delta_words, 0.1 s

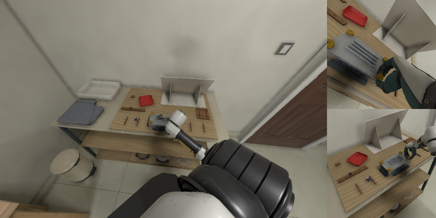R 78 641 474, 1 100 0, 11 0 99, 14, tips 17 32 123, 25 61 124, 5 61 124, -10 40 61, -21 40 56. Base. Head -39 45. Camera 719, 0 72 70, 100 0 0

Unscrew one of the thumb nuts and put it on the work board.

R right 1 up 1 ccw 28 tipleft 1 close 14t502529487i497485494m500488494r500500497l501501498 B500500500
